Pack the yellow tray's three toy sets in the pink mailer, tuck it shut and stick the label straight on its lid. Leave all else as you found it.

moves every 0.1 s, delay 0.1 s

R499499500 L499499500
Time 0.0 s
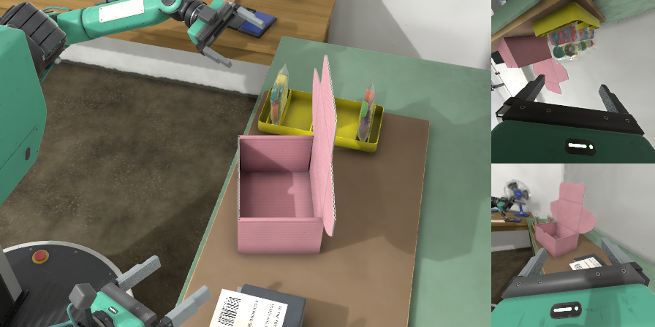C547 R475701380571507570568467434110e373765333 L501715540575507435563462568110e373741590

B496500506
B487500521
B477499537
B472499544
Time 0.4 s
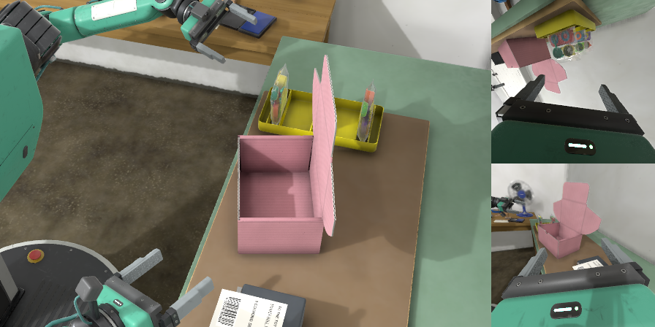C547 R475702386568508573571468437110e374765334 L494715548578507438560462571110e366741592

B474499540
B484500526
hold
hold
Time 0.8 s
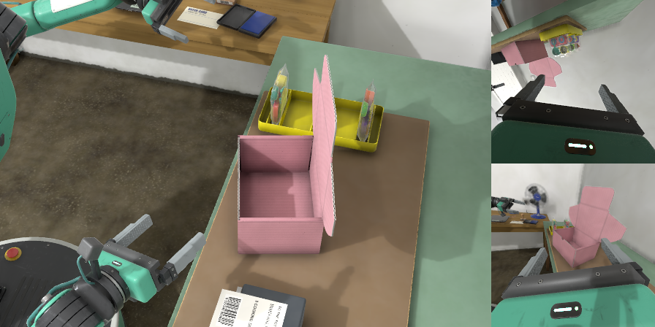C547 R471701402561507579576467445110e378765340 L474715564584506446552462576110e341741595

R501501498
hold
hold
hold
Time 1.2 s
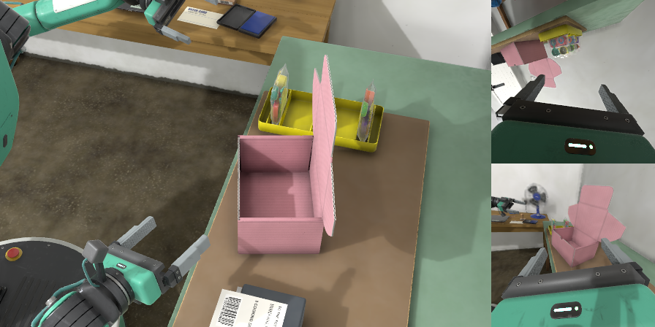C547 R472701401561508579577467445110e378765340 L475715564584507446552462576110e341741595

hold
L499499499519502488500
L499499500538503476500
L499499500545503472500e510523486
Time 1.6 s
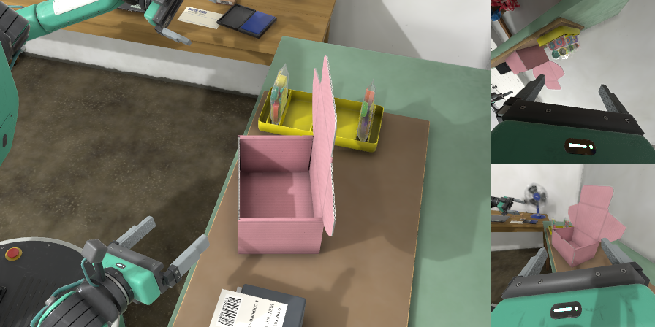C547 R472701401561508579577467444110e378765340 L475715564584507446550449570110e342744594

L499499499545504472500
L499499499545504471500
L499500500545504471500e510516487
L498500500546504472500
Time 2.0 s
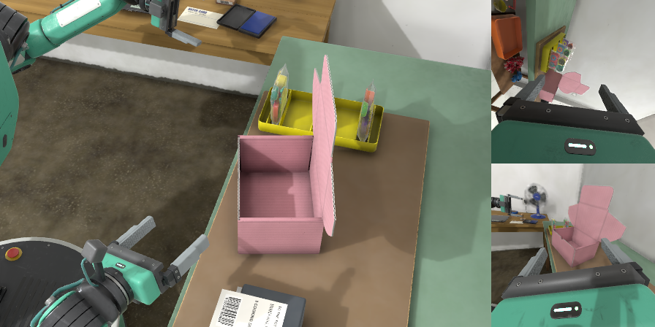C547 R472701401561508579577467444110e378765340 L475715564584506446512401507110e347754587

L498499500545504472500
L499499499545504472500
L499499499545504472500
L499499500545504471500
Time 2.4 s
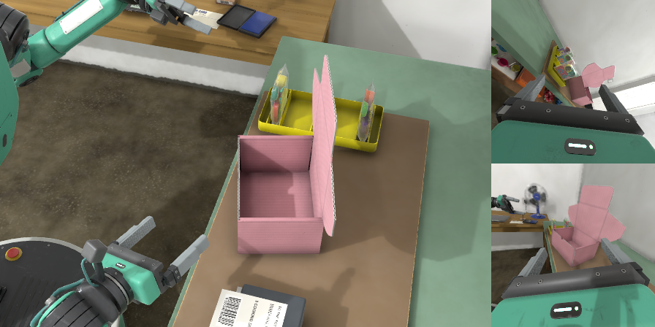C547 R472701401561508579577467444110e378765340 L475715564584507446469424443110e351760581

L499499500545504471500e508509493
L499499500546503472500
L501497497543504474500
L513490487531509484500
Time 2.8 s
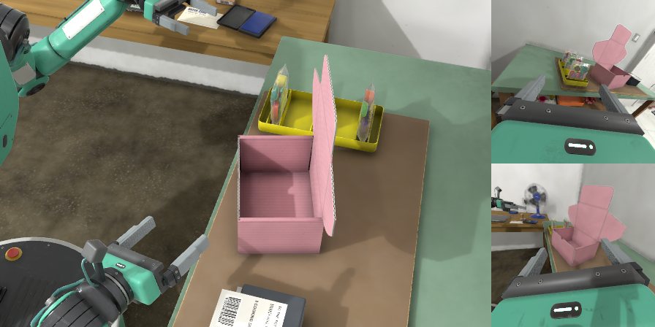C547 R472701401561508579577467444110e378765340 L475715564584507446446495416110e355765578

L526483476519512497500
L530482472514512502500
L527485473513512503500
L525488475513513503500
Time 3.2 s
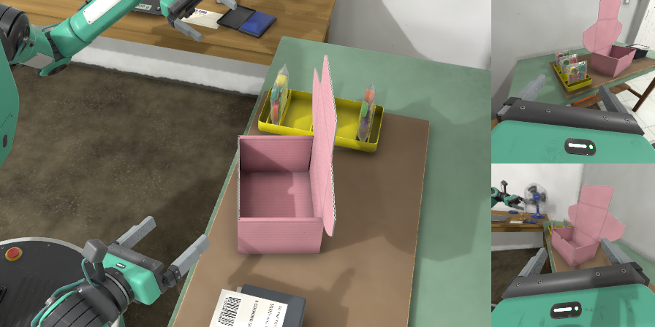C547 R473702401561508579576467444110e378765340 L485710555576517437435522427110e369756589

L523490475513513503500
L521494476513512503500
L520496478514512503500
L518497479514512503500
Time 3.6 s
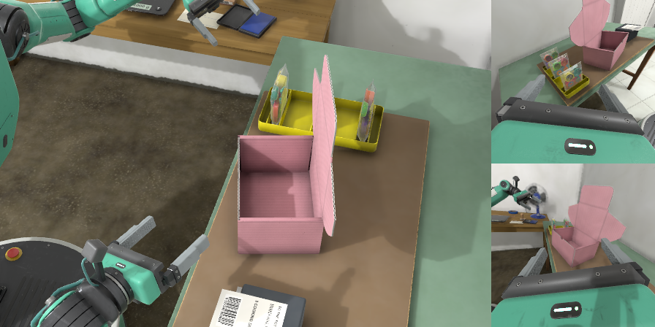C547 R472701401561508579576467444110e378765340 L495706544561534429421531447110e386739602

L517498479514511503488
L514500482512510502500e526451512
L510501486509508502500e520457508
L509502489508507502489e523478499
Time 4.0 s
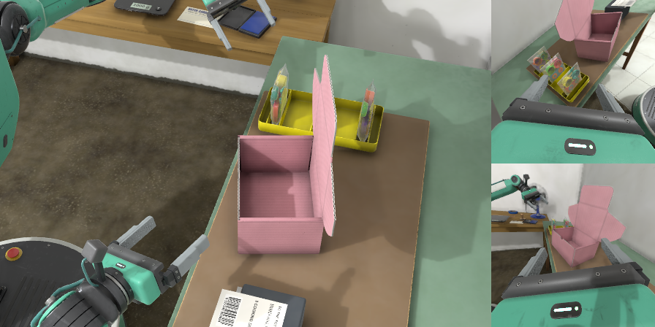C547 R472701401561508579576467444110e378765340 L504707535546553428412537471098e400716609

L510503488510508502500e535505486
L511504485512510503488e543519477
L512505484513511503500e545514474
L512505483513511503500e543507474
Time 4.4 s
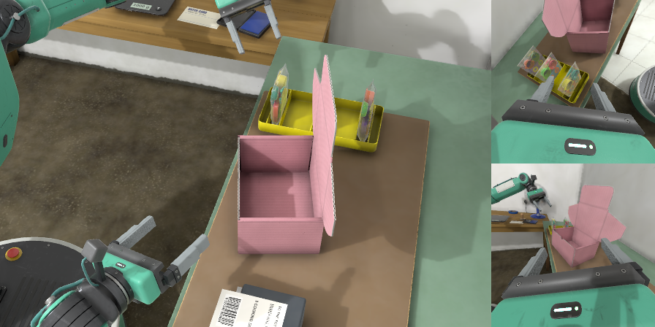C547 R473701401561508579576467444110e378765340 L509709530534566433408537489075e413714604

L511506483514511503500
L511507484514512503500
L511508485514512503500
L511509486514511503500
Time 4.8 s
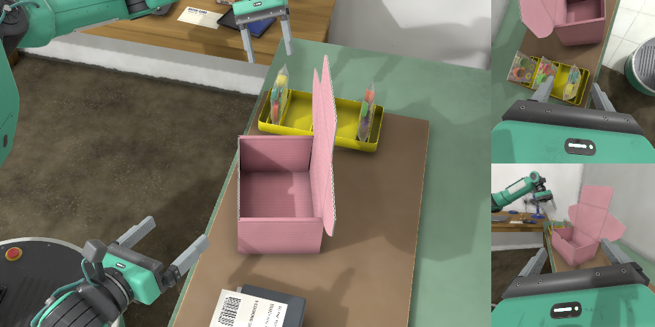C547 R472701401561508579576467444110e378765340 L515713523519580443406532514075e431716593

L507506489511508502500
L502502495
hold
hold
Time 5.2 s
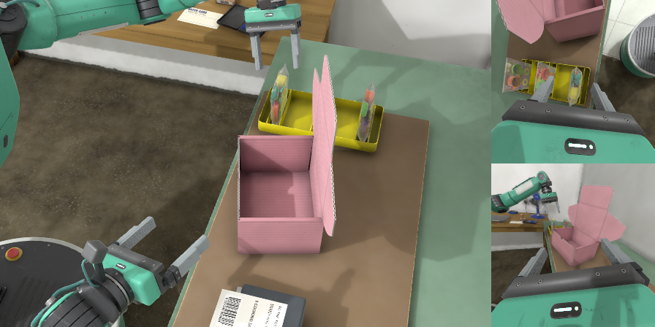C547 R473702401561508579577467444110e378765340 L518715519512587453407527526075e441714585

hold
hold
L499498499
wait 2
L498501499500500500497
L498515498501500504500
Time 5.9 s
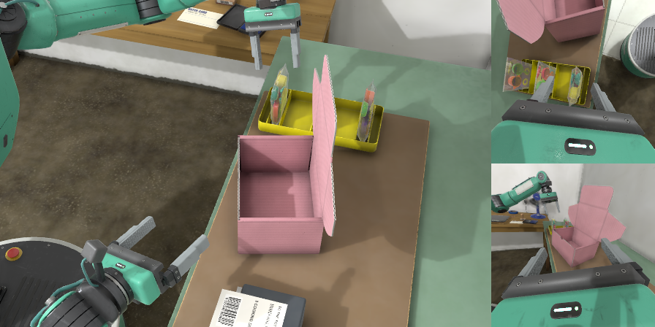C547 R472701401561508579576467444110e378765340 L517715519512587453407527526075e441714585

L498529497502500508496
L498535496503501509500
L497533497503500508485
L498525498502500505500
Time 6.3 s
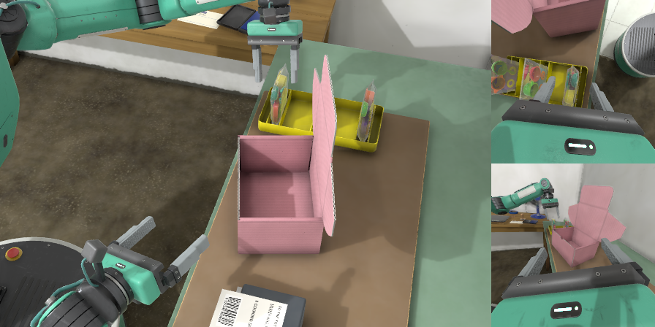C547 R472702401561508579577467444110e378765340 L517726518504589455405518527070e441717583

L498517499
L499508500500500501500
hold
hold
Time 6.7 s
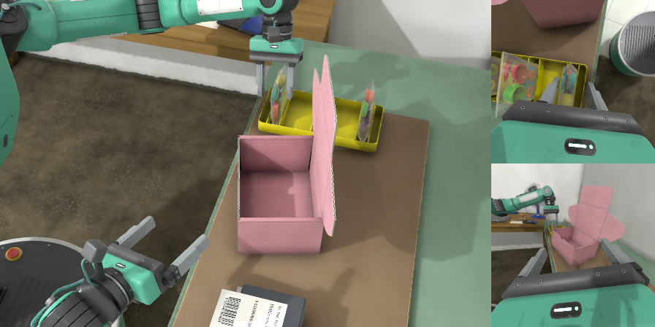C547 R472701401561508579577467444110e378765340 L517735518499590456405512527055e441720582

L498498499500500500460
hold
L499499500
hold
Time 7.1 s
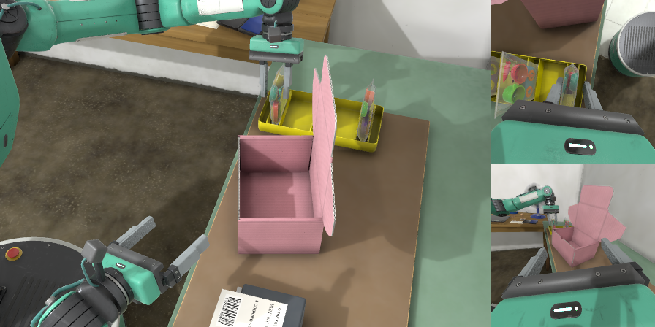C547 R472701401561508579577467444110e378765340 L516734518499590456405512527030e441720582

hold
hold
L498483500
L497466499500500499500
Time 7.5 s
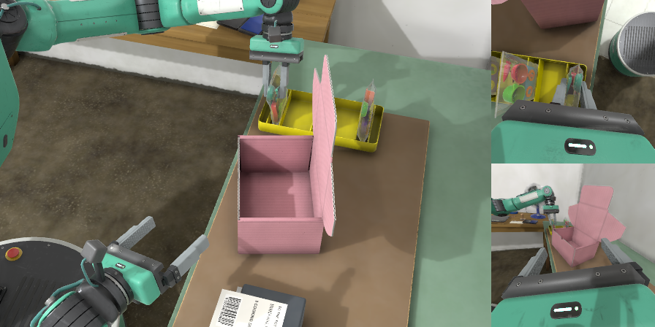C547 R472702401561508579577467444110e378765340 L516734518498590456405512527025e441720582

L498456494500499497500e509479500
L499455489500497496500e510475500
L501456484499496496500e513479494
L502460478499496495500
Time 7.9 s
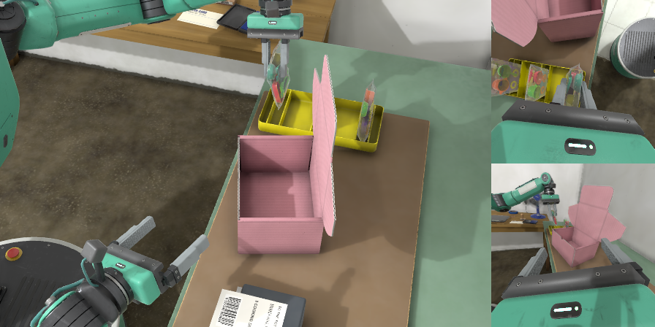C547 R472701401561508579576467444110e378765340 L516715515504590456404516524025e444712582

L502469471499495495500
L502479465499495495500
L501490458499496495500
L501497453500495494500
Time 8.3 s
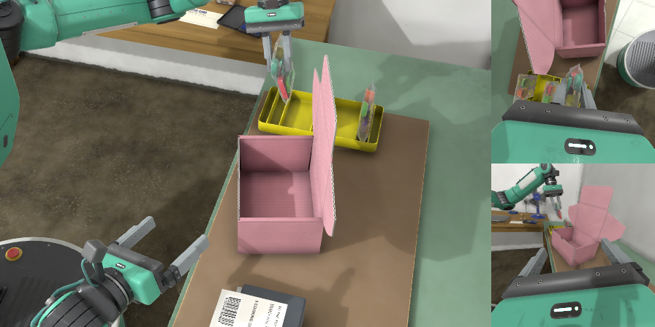C547 R472701401561508579576467444110e378765340 L517704501513589455404523517025e451707576

L501501451500495494500
L501502450499496495500
L501502450499496495500
L500502450499495494500
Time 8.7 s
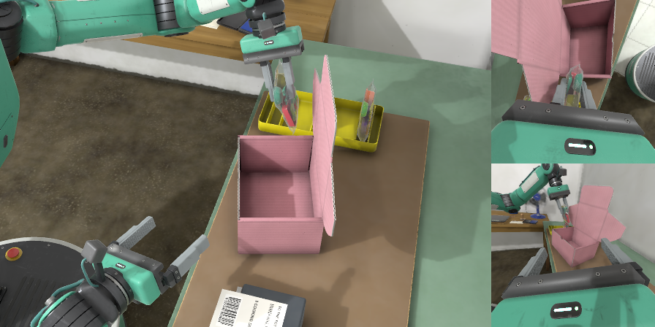C547 R472701401561508579576467444110e378765340 L518705479523587456406531511025e457709565

L500502451499495494500
L501501450499495495500
L501501451499496495500
L500501454499496495500
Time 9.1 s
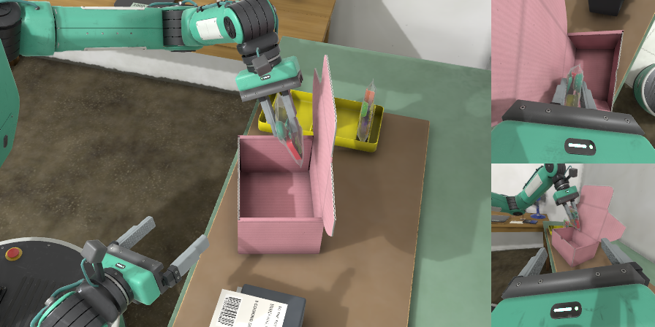C547 R472701401561508579576467444110e378765340 L518706457533584457408538504025e463710551

L499501473500497496500
L499499492
hold
hold
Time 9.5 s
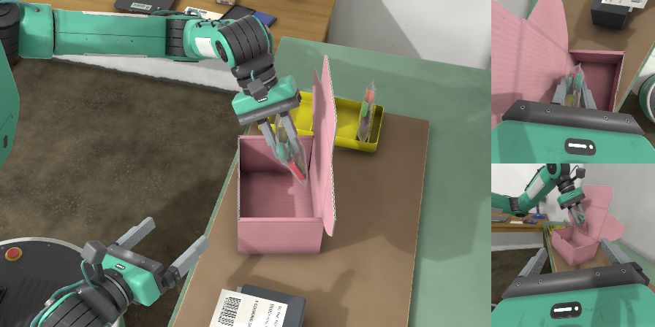C547 R472701401561507579577467444110e378765340 L518706447539582458410543500025e466710542

hold
L499500500
L499500501
L499500501
hold
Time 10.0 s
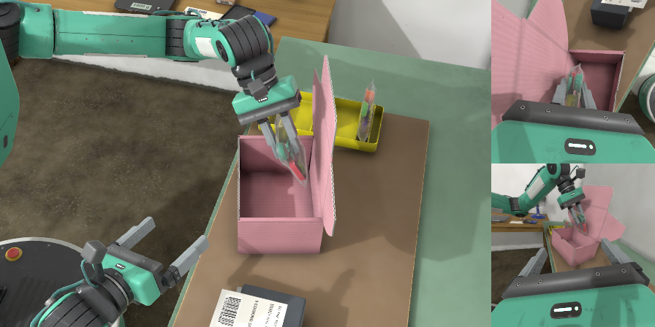C547 R472702401561508579576467444110e378765340 L518706447538582458410543501025e466710542

hold
L502522501
L505544502
L507553502
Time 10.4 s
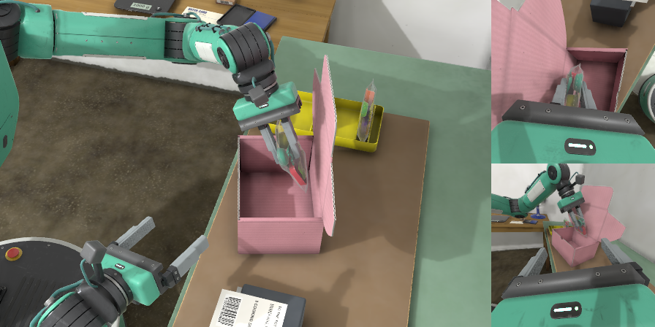C547 R472701401561507579576467444110e378765340 L519713447538582458409542501025e466712543

L506548502
L503539501
L501528500500500500525
L500514500
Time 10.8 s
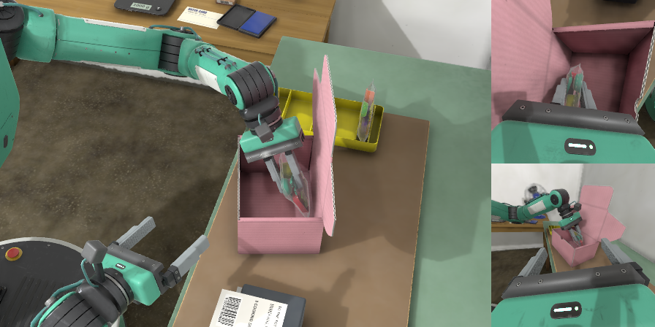C547 R472701401561508579577467444110e378765340 L522733447538582458409542501025e461723546

hold
hold
hold
hold
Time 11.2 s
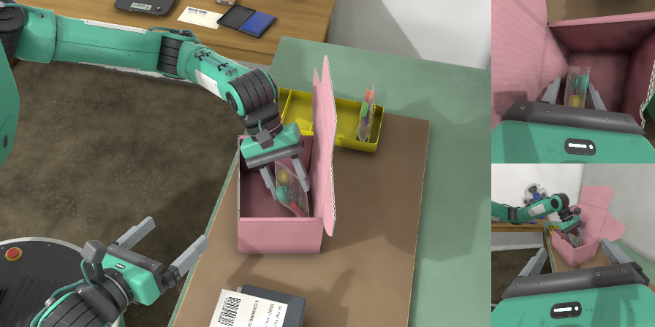C547 R472701401561508579576467444110e378765340 L522735447538582458409542501050e460725546

hold
hold
hold
L499498501
hold
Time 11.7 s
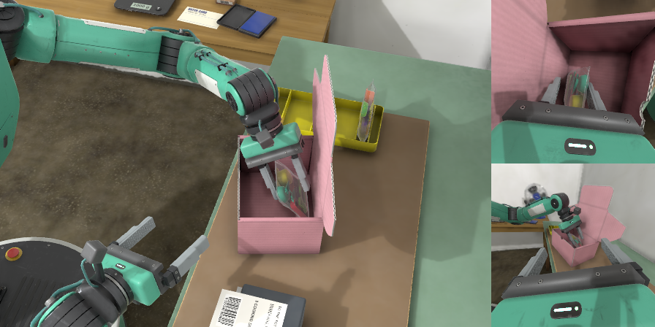C547 R472702401561508579577467444110e378765340 L522735447538582458409542501050e460725546

hold
hold
L493498500500500506540
L487498500500500512500
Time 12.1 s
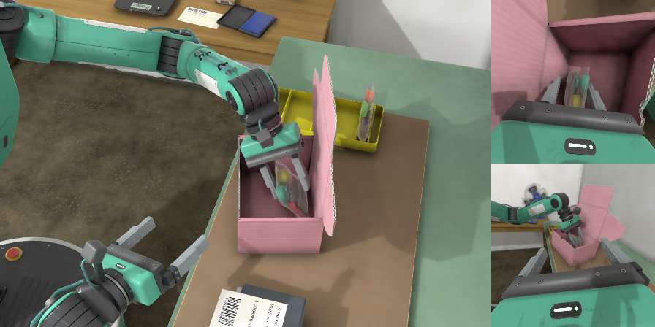C547 R472701401561508579577467444110e378765340 L522735448538582458409542501050e460725546

L486498500500500515500
L487495500500500514500
L489476500499502508500
L491456501499503502500
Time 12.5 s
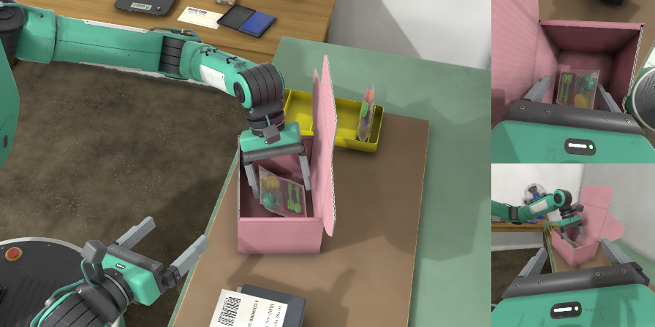C547 R472702401561508579576467444110e378765340 L516734448521588458403523501090e462723543

L492450505500504499500
L493456511500504499497e507475503
L496468524500503499500
L497479537500503499497
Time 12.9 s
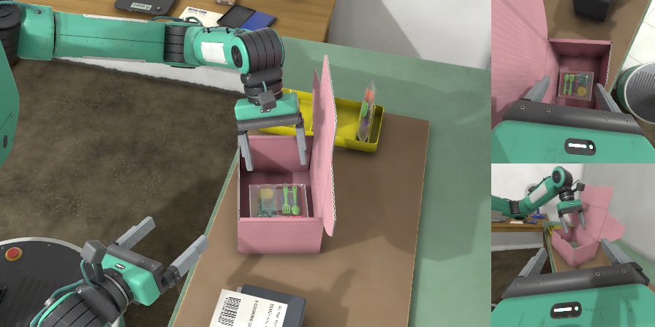C547 R472701401561507579576467444110e378765340 L513715450518588457403522506087e465713544

L497488546499504499500
L497494552499504499500
L497497554500504500500
L498496554500504500495
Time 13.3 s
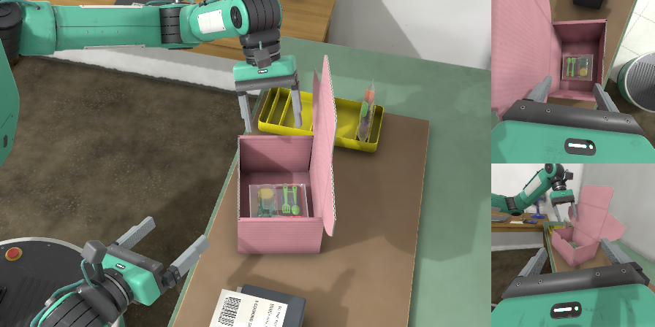C547 R472701401561507579577467444110e378765340 L513709469517588455403524510084e460712558

L498496553500504499500
L498496553500504499497
L500497550500504499500
L505498546500503499500
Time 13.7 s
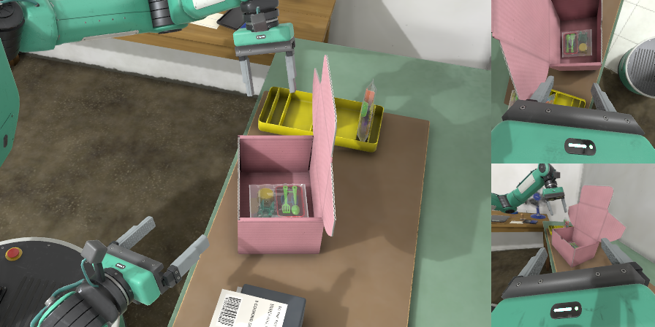C547 R472701401561508579577467444110e378765340 L513707493515588454405525516076e451711574

L514502537500503499500
L524505528500504499500
L535509517500504499500
L543511509500503499500
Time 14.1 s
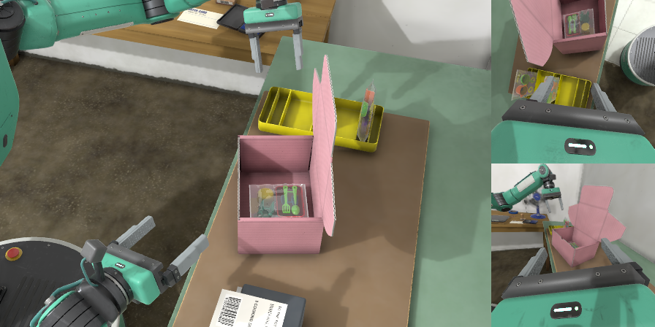C547 R472701401561508579576467444110e378765340 L519708510514587453406526522076e447710580

L547513504501503499500
L545512502501503499500
L528507501500502499500
hold
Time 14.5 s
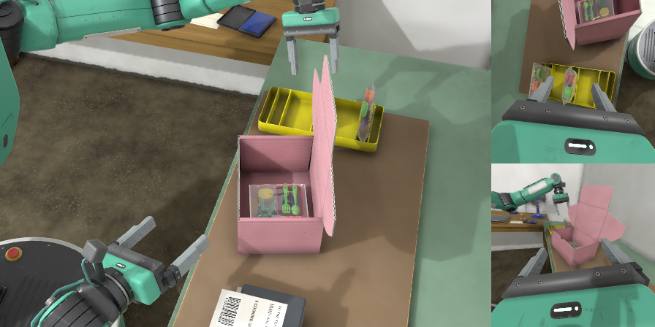C547 R473702401561508579576467444110e378765340 L539714513512587452407527527076e455708569

L500499499
L499499499
hold
hold
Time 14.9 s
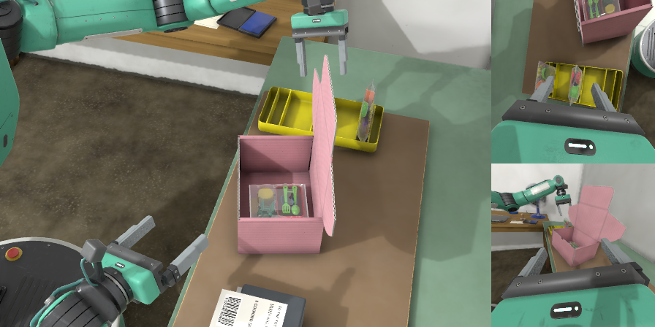C547 R472701401561508579576467444110e378765340 L542715513512587452408528527076e456707567

hold
L499498499
hold
L499499499
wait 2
L499515498501500504496
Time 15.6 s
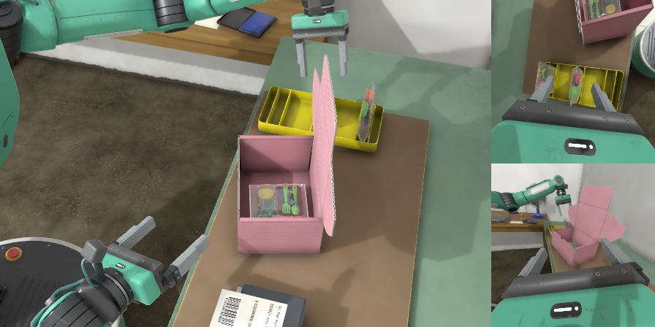C547 R472701401561508579577467444110e378765340 L542715513512587452408528527076e456707567

L499532496502500508493
L499537496503500509500
L499533496503500508486
L499525498502500505500e503503493
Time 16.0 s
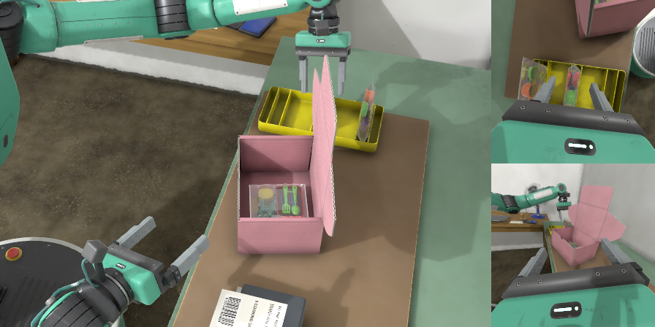C547 R473702401561508579577467444110e378765340 L542728512502589455405516528059e457710564

L498518499501500503500
L498508500
hold
hold
